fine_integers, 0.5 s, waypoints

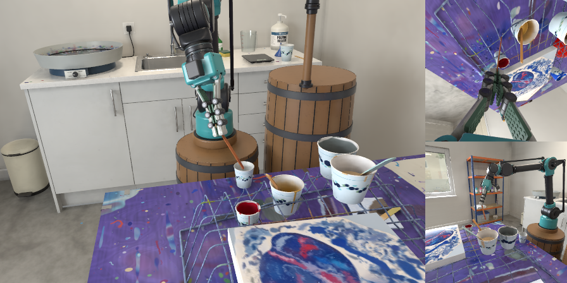R 317 663 353, -14 44 -89, -76 53 38, 1. Camera 442 1366 651, -14 -90 -42, -98 17 -4
31679,66276,35344,-13111,26873,7268,54

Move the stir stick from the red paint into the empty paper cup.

28492,54132,34755,-11989,27288,6599,0
